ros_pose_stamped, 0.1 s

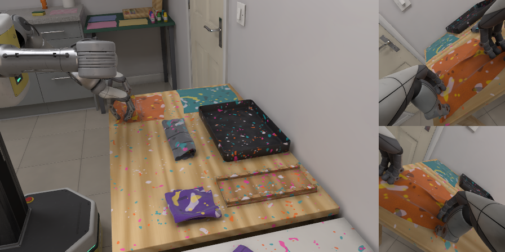R 478 -70 816, 2 2 -100, 100 2 2, 16, tips 16 36 133, 25 68 135, 7 69 135, -11 64 131. L 470 112 817, 1 -1 -100, -100 -2 -1, 33, tips 14 -25 134, 25 -74 135, 6 -76 135, -11 -75 131. Base. Camera 528 -1284 1427, 16 86 -49, 98 -20 -4
right_pose: {position: {x: 0.4776, y: -0.0698, z: 0.8156}, orientation: {x: 0.701, y: 0.713, z: 0.013, w: 0.000}}
right_gripper: {position: 0.0164}
right_thumb: {thumb_x: 0.0162, thumb_y: 0.0358, thumb_z: 0.1331}
right_index: {index_x: 0.0247, index_y: 0.0678, index_z: 0.1347}
right_middle: {middle_x: 0.0065, middle_y: 0.0689, middle_z: 0.1347}
right_ring: {ring_x: -0.0114, ring_y: 0.0641, ring_z: 0.1315}
left_pose: {position: {x: 0.4701, y: 0.1118, z: 0.8168}, orientation: {x: -0.713, y: 0.701, z: -0.010, w: 0.000}}
left_gripper: {position: 0.0334}
left_thumb: {thumb_x: 0.0144, thumb_y: -0.0255, thumb_z: 0.1343}
left_index: {index_x: 0.0250, index_y: -0.0742, index_z: 0.1354}
left_middle: {middle_x: 0.0058, middle_y: -0.0758, middle_z: 0.1355}
left_ring: {ring_x: -0.0112, ring_y: -0.0750, ring_z: 0.1314}
base: {forward: 0.0000, left: 0.0000, turn_left: 0.000}

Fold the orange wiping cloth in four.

right_pose: {position: {x: 0.4772, y: -0.0700, z: 0.8145}, orientation: {x: 0.702, y: 0.712, z: 0.013, w: 0.000}}
right_gripper: {position: 0.0187}
right_thumb: {thumb_x: 0.0154, thumb_y: 0.0336, thumb_z: 0.1338}
right_index: {index_x: 0.0249, index_y: 0.0677, index_z: 0.1350}
right_middle: {middle_x: 0.0065, middle_y: 0.0688, middle_z: 0.1349}
right_ring: {ring_x: -0.0114, ring_y: 0.0640, ring_z: 0.1315}
left_pose: {position: {x: 0.4705, y: 0.1126, z: 0.8150}, orientation: {x: -0.713, y: 0.701, z: -0.014, w: -0.001}}
left_gripper: {position: 0.0372}
left_thumb: {thumb_x: 0.0139, thumb_y: -0.0220, thumb_z: 0.1347}
left_index: {index_x: 0.0250, index_y: -0.0752, index_z: 0.1354}
left_middle: {middle_x: 0.0068, middle_y: -0.0758, middle_z: 0.1355}
left_ring: {ring_x: -0.0113, ring_y: -0.0760, ring_z: 0.1314}
base: {forward: 0.0000, left: 0.0001, turn_left: 0.000}
